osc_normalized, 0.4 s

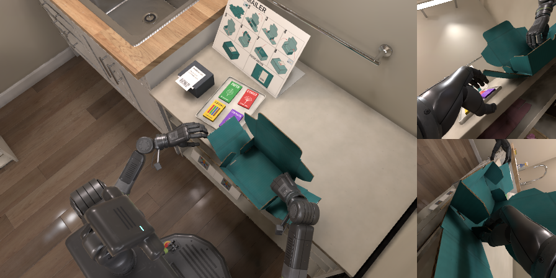R 560 -85 821, 46 6 -88, -4 100 5, 0, tips 17 39 124, 22 52 125, 5 51 125, -12 51 121, -27 55 109. L 466 277 825, 69 -38 -62, -54 29 -79, 55, tips 15 -12 125, 21 -82 126, 4 -82 125, -12 -82 122, -28 -84 109. Base. Camera 177 -246 1979, 24 39 -89, 75 -66 -9

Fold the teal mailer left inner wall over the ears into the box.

[0.000, 0.000, 0.000, 0.000, 0.000, 0.000, 1.00, 0.000, 0.000, 0.000, 0.000, 0.000, 0.000, 0.000, 0.000, 0.000, 0.000, 0.000, 0.000, 0.000, 0.000, 0.000, 0.128, -0.111, 0.018, -0.004, 0.000, -0.081, -0.14, 0.000, 0.000, 0.000, 0.000, 0.000, 0.000, 0.000, 0.000, 0.000, 0.000, 0.000, 0.000, 0.000, 0.000, 0.000, 0.000, 0.000, 0.000]
